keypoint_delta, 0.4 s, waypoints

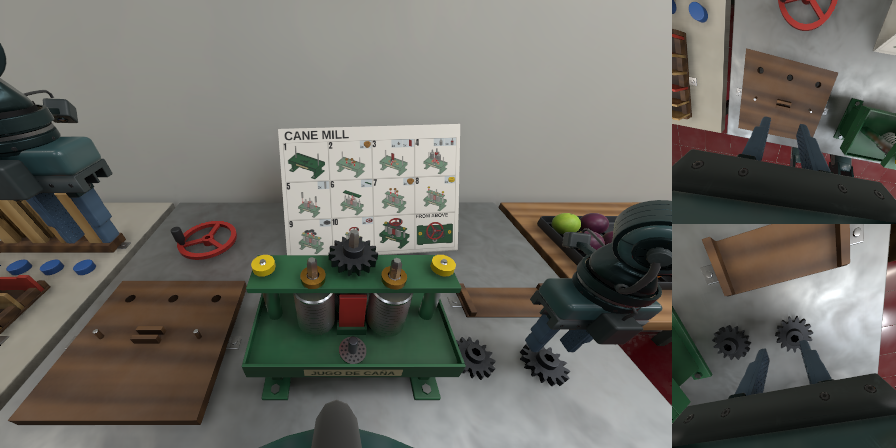R 327 381 201, 0 100 0, 100 0 0, 44. L -329 221 268, 0 100 0, 100 0 1, 37. Base. Head 0 38. Camera 433, 0 61 79, 100 0 0

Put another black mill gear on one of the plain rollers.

R516520497501500501501499501 L500500500495500500504500500 B500500500 E500500
